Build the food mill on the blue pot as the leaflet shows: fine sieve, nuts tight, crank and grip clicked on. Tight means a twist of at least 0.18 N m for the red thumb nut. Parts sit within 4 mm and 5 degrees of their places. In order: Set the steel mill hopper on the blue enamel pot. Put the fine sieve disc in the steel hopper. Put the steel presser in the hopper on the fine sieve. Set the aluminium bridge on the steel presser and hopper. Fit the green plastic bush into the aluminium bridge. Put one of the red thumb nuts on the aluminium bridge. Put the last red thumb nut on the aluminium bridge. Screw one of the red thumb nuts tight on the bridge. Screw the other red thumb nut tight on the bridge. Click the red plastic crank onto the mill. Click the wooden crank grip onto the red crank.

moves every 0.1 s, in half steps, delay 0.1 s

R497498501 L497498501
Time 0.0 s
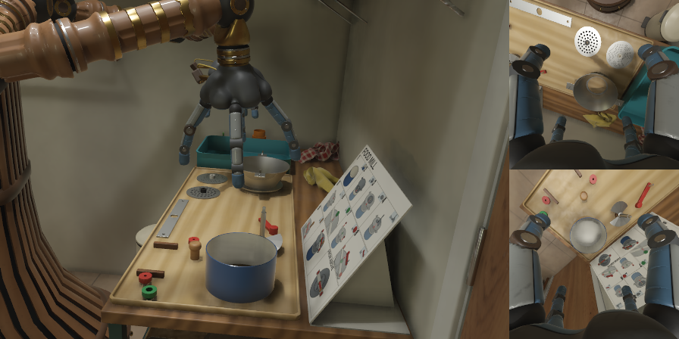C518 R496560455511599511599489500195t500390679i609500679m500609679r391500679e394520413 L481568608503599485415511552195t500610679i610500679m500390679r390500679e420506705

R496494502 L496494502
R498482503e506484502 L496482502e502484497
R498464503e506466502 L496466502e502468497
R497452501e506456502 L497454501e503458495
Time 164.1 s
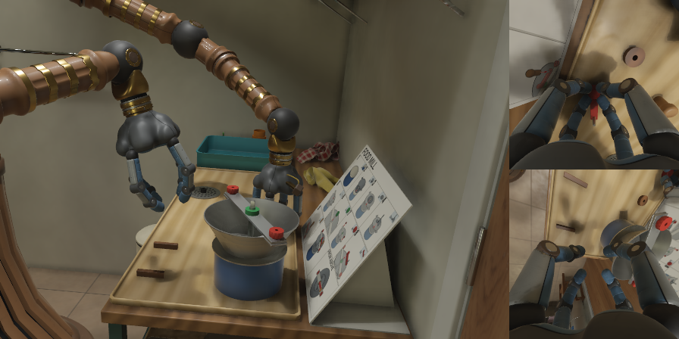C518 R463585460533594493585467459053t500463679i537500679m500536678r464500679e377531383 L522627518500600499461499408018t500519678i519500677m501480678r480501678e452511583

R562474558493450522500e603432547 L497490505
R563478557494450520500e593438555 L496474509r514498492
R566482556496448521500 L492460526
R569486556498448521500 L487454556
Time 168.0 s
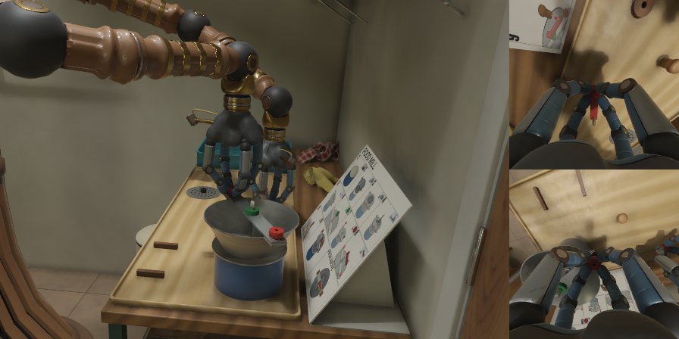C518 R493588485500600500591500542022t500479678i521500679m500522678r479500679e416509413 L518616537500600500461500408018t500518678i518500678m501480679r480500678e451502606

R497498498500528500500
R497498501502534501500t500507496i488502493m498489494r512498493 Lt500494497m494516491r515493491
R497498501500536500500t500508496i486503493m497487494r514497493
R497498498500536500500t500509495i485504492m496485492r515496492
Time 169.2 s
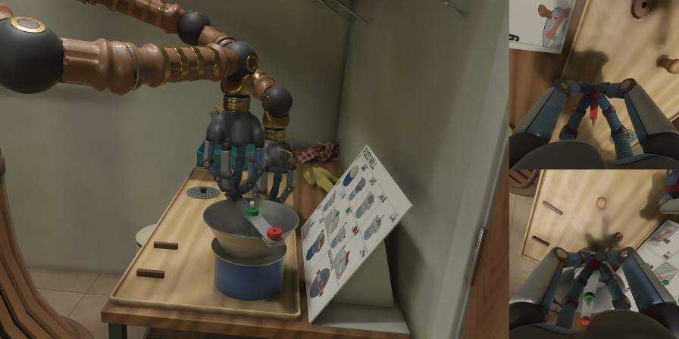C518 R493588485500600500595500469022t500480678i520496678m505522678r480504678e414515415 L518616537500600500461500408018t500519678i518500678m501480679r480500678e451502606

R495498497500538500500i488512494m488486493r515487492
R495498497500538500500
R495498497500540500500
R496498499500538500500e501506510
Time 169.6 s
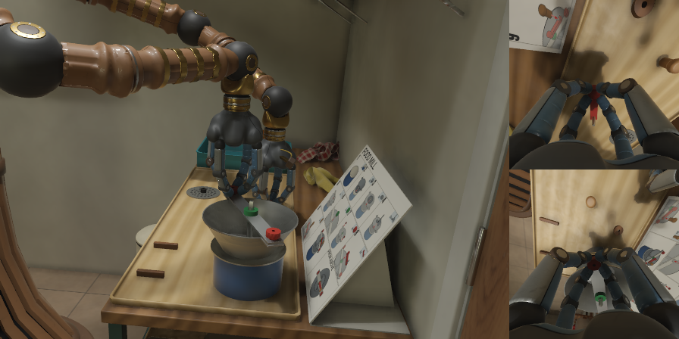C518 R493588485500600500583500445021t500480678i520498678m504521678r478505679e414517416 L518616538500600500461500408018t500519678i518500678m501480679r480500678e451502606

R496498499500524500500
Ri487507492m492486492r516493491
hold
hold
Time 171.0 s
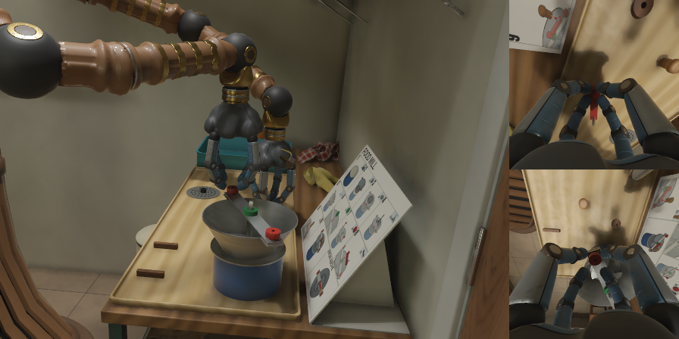C518 R492583485502600500572498430046t500467679i532501679m500533678r468500679e413517415 L518616537500600500461500408018t500519678i518500678m501480679r480500678e451502606

R412490470503500473500t500496500e426538417 L491446470500508500500
R401508468502500472500e409552420 L484434441500514500500
R399524468502500472500e398558429 L481434420502518501500
R397532470502500472500e389558436 L483438414502518501500t500495497i490501495m493516490r516493491
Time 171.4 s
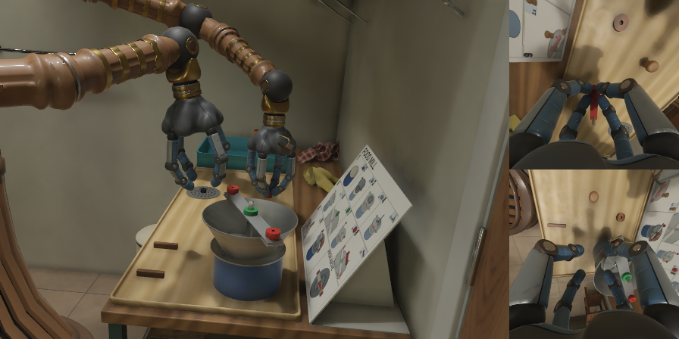C518 R473582479523597501570484430059t500461679i539500679m500540679r461500679e397525397 L516604529500600499455499411018t500519678i518500678m501480679r480500678e453497606

R402534470502500472500e385552442 L481446413500518500500
R405534473502500472500e383544448 L483452414500516500500
R406534475502500472500e389518443 L481452413500516500500
R404538474502500472500e388506444 L481452410500518500500
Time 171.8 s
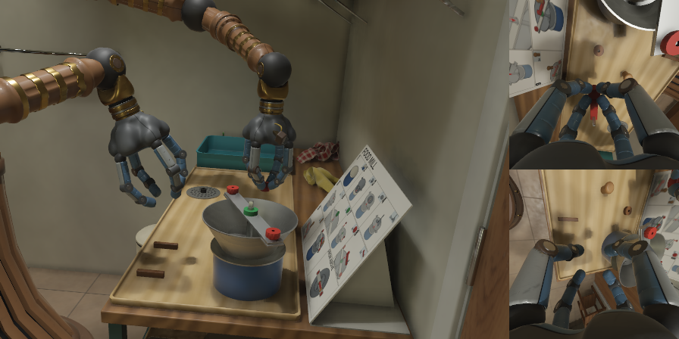C518 R453589472544590503565470430059t500461679i539500679m500540679r460500679e371537384 L513592510500600500443500418019t500519678i518500678m501480678r480501678e456491595

R411538474501500477500e390506455 L481456410500518500500
R427534480502500479500e403506469 L478458406500518500500
R448526487500500486500e431504478 L481460406500518500500
R468518493501498491500 L481462406500518500500
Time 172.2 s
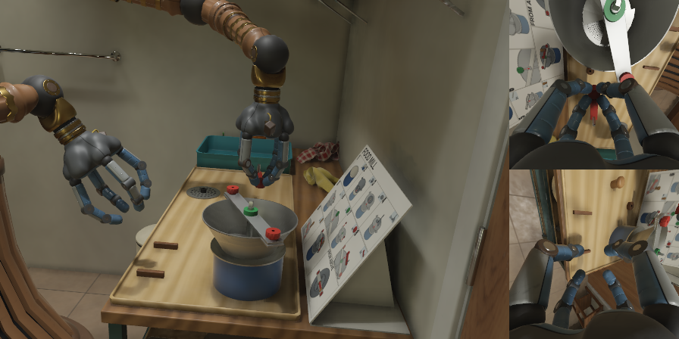C518 R436597467560580504558460429059t500461679i539500679m500540679r460500679e347538374 L509583489500600500432500426019t500519678i518500678m501480678r480501678e459487580

R485510497 L481466406498516499500
R496504499500500500500 L481470406498516499500
L482478416500516500500
R498498503 L484486427500514500500
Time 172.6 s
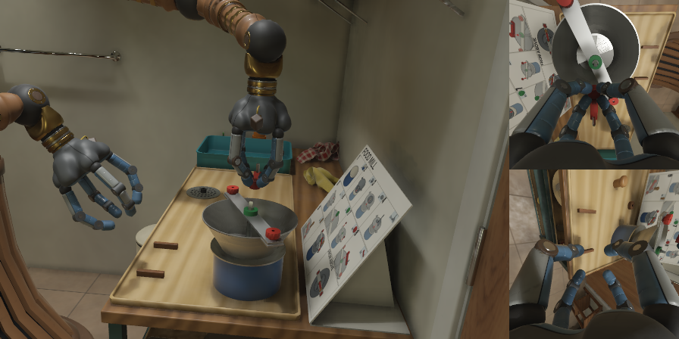C518 R434599466562578505557459429059t500461679i539500679m500540679r460500679e340538372 L505576468500600500423500436019t500519678i518500678m501480678r480501678e458484561

L487496448498510499500
L491506474498506499500
L496508495
hold
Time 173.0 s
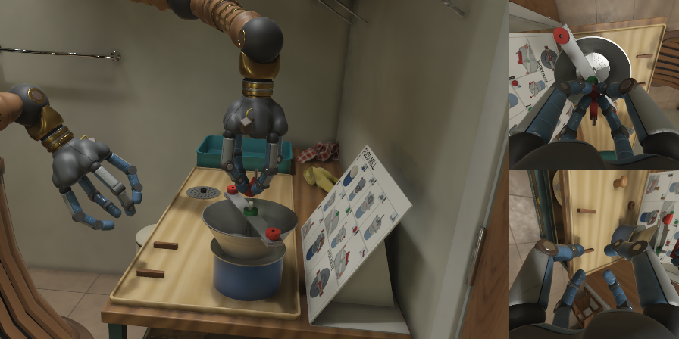C518 R434598466562578505557459429059t500461679i539500679m500540679r460500679e341538372 L503576457499600500419500441019t500519678i518500678m501480678r480501678e456484549

hold
hold
hold
hold
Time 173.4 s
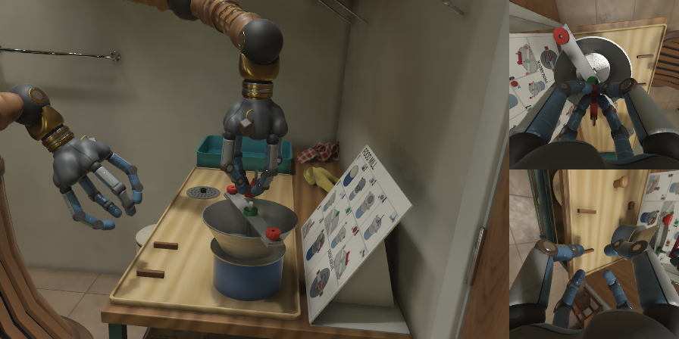C518 R434598466562578505557459429059t500461679i539500679m500540679r460500679e341538372 L503577458500600500419500441019t500519678i518500678m501480678r480501678e456484549

hold
R498498506
L498498506
hold
hold
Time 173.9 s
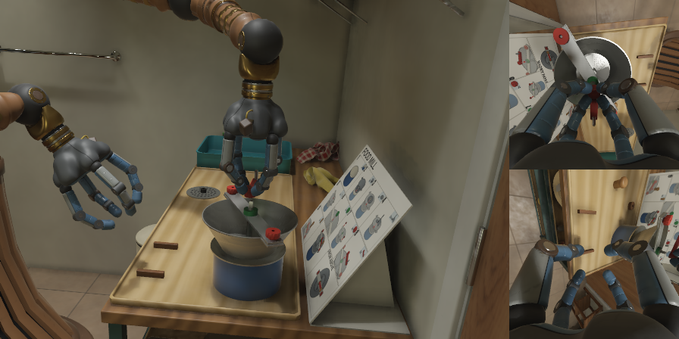C518 R434598467562578505557459429059t500461679i539500679m500540679r460500679e341539373 L503577458500600500419500441019t500519678i518500678m501480678r480501678e456484549

hold
L500502500500504500500t500492496i487500493m493521487r521493487
L503508499500508500500t500485492i477500486m493530480r530494480
L502512501t500483491i474500484m493533478r533494478
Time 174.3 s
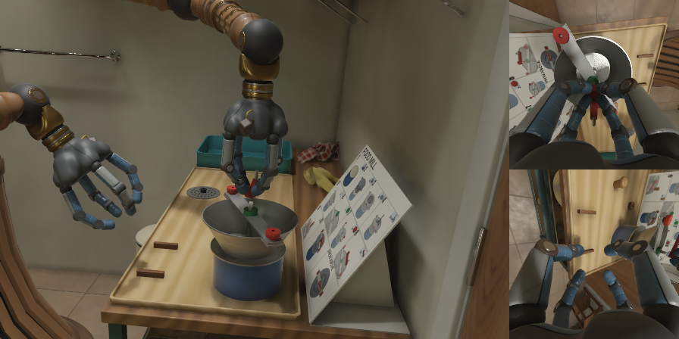C518 R434598467562578505557459429059t500461679i539500679m500540679r460500679e341539372 L503577458500600500419500442019t500519678i518500678m501480678r480501678e456484549

L501512503m493533477r533493477
L499510504m493534476r534493476
L498512503m494533477r533493477
L498514503
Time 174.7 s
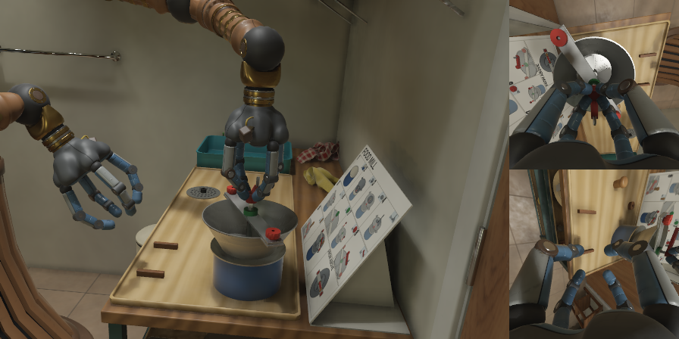C518 R434598467562578505557459429059t500461679i539500679m500540679r460500679e341539372 L504580457499600500417499444017t500517677i517499677m500480679r480501678e455486547

L498514503t500485491m493533477
L498512503
L496514502
L496516502
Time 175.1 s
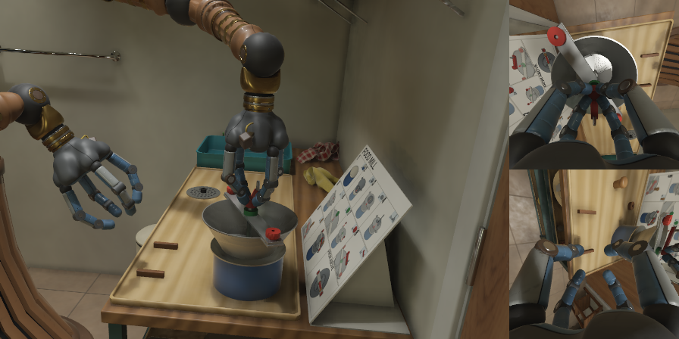C518 R434598467562578505557459429059t500461679i539500679m500540679r460500679e341539372 L504583458500600500417500444017t500517677i517499677m500480678r480501678e455488547

L496518502
R502500501 Li476502485r532492478
Lt500482488i473501482m500531480r531499480
hold
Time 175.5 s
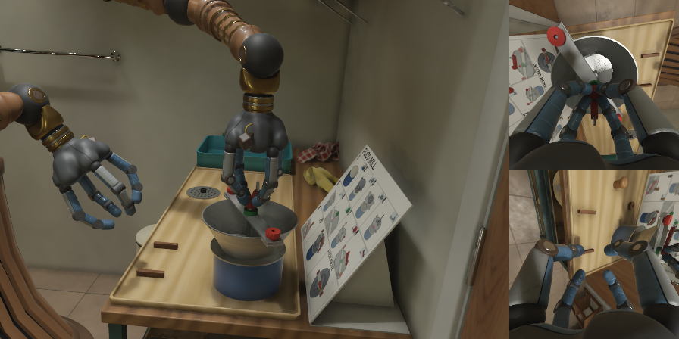C518 R433598467562578504557459429059t500461679i539500679m500540679r460500679e341539373 L504583458500600501417500444017t500517677i517499677m500480678r480501678e454488546

hold
L496508502
L498500503
L498494503
